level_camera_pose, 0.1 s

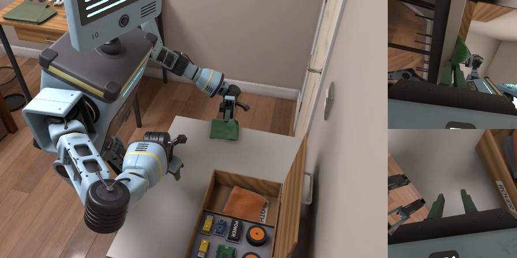R -95 980 809, 15 97 21, 81 0 -59, 40. L 128 1091 1201, -19 0 -98, 0 -100 0, 8. Base. Camera 1096, -1 69 73, 100 2 0
R476745452515597521581500441040 L532773550481500402500400500008 B500500500

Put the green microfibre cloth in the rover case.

L532773550481500402500400500004
